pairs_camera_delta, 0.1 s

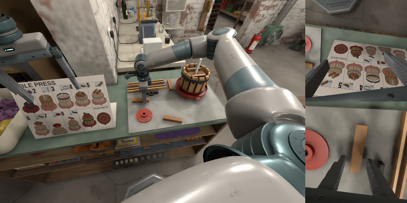R -53 -21 757, 0 64 76, -6 -76 64, 49. L -333 -35 387, 0 65 76, -90 33 -28, 128. Base. Camera 608, 0 -64 -76

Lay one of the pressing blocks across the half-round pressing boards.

R: position x=+0 y=+5 z=+5 rotation rx=+0.1 ry=+0.0 rz=+0.1 | L: position x=+0 y=+0 z=+0 | base forward=+0 left=+0 turn_left=+0.0
